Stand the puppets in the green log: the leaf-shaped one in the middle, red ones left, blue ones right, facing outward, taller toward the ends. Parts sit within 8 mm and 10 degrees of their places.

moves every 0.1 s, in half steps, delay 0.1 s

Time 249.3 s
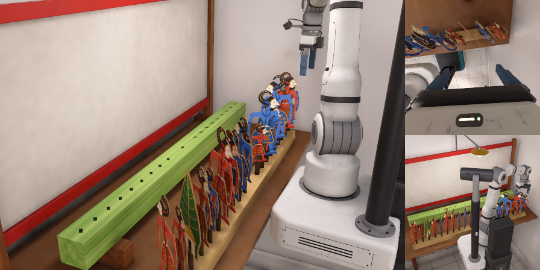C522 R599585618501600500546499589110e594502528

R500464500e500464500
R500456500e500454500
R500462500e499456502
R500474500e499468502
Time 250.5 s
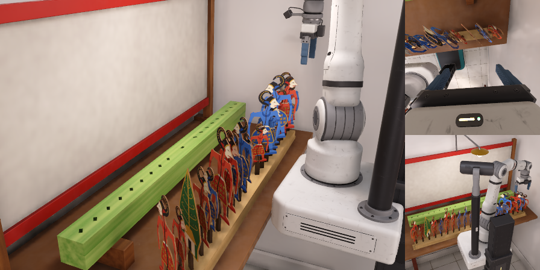C522 R598576618501600500543499590109e594492528

R444512465500456500460
R424514454500442500460
R414518449500434500460
R419516451499438502460
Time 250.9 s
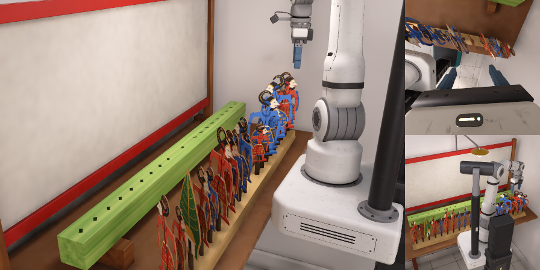C522 R585579610501600501509499600073e592491522

R434514458499448502460
R454510472499464502463
R471506482499478502500
R486502493499490502500
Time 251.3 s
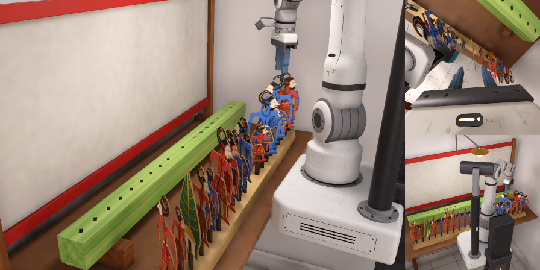C522 R573581603501600500477500597041e591490517

R496500498
R500500500500500500500
hold
hold
R503502508
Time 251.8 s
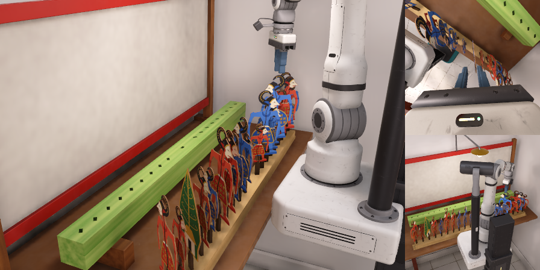C522 R571582602500600500473500596022e591490517

R505508513
R504538511
R503568504
R501580498
